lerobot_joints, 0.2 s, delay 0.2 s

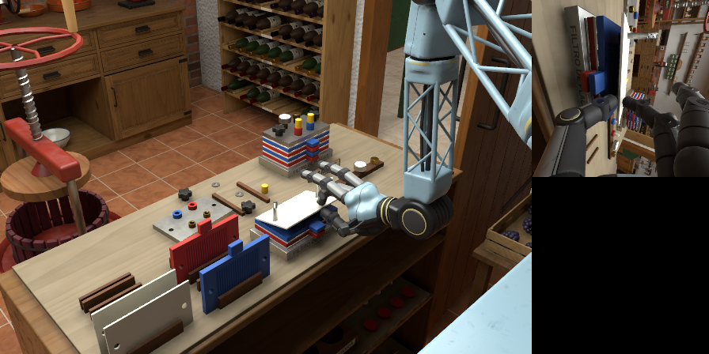R joints 29 63 -3 125 -32 -76 -2, 690 -225 107, 92 3 -38, 38 1 92, 7, tips 0 -17 174, 30 94 176, 0 14 177, -30 94 176. Torso joints 685. Base. Camera -8 564 810, 65 -56 -51, -66 -75 -1
{"j1.pos": 28.7, "j2.pos": 62.8, "j3.pos": -3.1, "j4.pos": 125.4, "j5.pos": -31.5, "j6.pos": -75.7, "j7.pos": -1.9, "grip.pos": 5, "thumb_x.pos": 0.0, "thumb_y.pos": -16.8, "thumb_z.pos": 174.5, "index_x.pos": 30.3, "index_y.pos": 94.1, "index_z.pos": 176.4, "middle_x.pos": 0.0, "middle_y.pos": 13.6, "middle_z.pos": 176.7, "ring_x.pos": -30.3, "ring_y.pos": 94.2, "ring_z.pos": 176.3, "t1.pos": 685.5, "forward.pos": 0.0, "left.pos": 0.0, "turn_left.pos": 0.0}

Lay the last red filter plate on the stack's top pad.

{"j1.pos": 28.7, "j2.pos": 60.2, "j3.pos": -4.0, "j4.pos": 128.2, "j5.pos": -32.1, "j6.pos": -73.8, "j7.pos": -1.7, "grip.pos": 6, "thumb_x.pos": 0.0, "thumb_y.pos": -17.6, "thumb_z.pos": 174.3, "index_x.pos": 30.3, "index_y.pos": 103.6, "index_z.pos": 171.4, "middle_x.pos": 0.0, "middle_y.pos": 15.6, "middle_z.pos": 177.7, "ring_x.pos": -30.3, "ring_y.pos": 103.7, "ring_z.pos": 171.3, "t1.pos": 685.6, "forward.pos": 0.0, "left.pos": 0.0, "turn_left.pos": 0.0}
